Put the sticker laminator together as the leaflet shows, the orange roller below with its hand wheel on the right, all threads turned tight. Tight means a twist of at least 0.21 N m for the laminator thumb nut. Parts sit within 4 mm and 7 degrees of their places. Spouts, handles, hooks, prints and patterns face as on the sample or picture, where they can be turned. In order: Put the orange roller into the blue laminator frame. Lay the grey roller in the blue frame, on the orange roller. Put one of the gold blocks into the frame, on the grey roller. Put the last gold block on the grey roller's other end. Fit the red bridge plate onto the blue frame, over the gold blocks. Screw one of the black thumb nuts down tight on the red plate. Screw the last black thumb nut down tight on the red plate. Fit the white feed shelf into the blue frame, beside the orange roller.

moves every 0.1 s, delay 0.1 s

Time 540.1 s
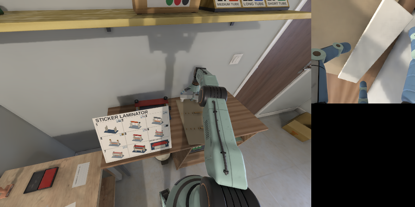C546 R580663431499600503506497600127t500466646i578545643m422545643e566583345

R500505500
hold
hold
hold
Rt500518501i493496504m507496504
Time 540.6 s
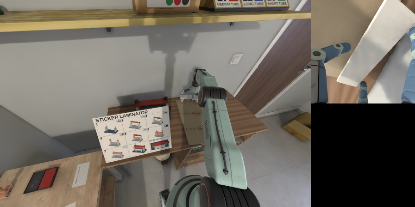C546 R580665431499600503506497600127t500466646i578545643m422545643e566583345

hold
Rt500518499
Rt500522493i495496502m505496503
Rt500529486i492493503m508493504
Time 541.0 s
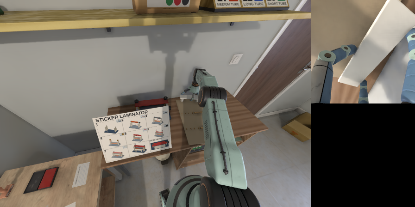C546 R580664431499600503506497600113t500480649i574545645m426545645e566583345

Rt500529486i492490504m510488506
Rt500529484m512483506
Rt500529483
hold
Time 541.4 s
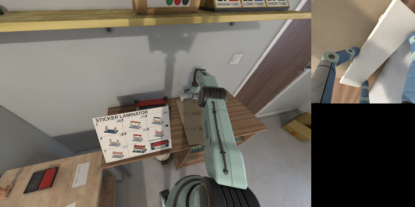C546 R580665431499600503506497600111t500485648i573549644m427548644e566583345

hold
R500494500
R500488500
R499479499501499500500
R496470496502499500500
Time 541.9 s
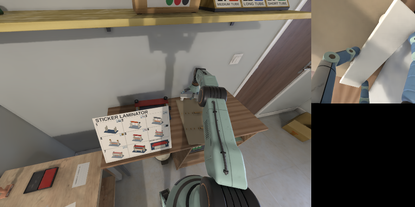C546 R580661430499600503506497600111t500485648i573550643m427548644e566580344

R487459491504499499500
R478454484506498499500
R469456478507498499500
R464460474508498500500
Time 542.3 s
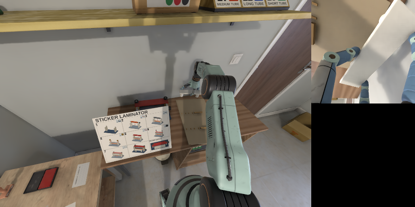C546 R573644426500599510503490599111t500485648i573550643m427548644e560554334

R459464472508497500500
R458470470506496500500
R456475470505496501500
R455479470503497501500
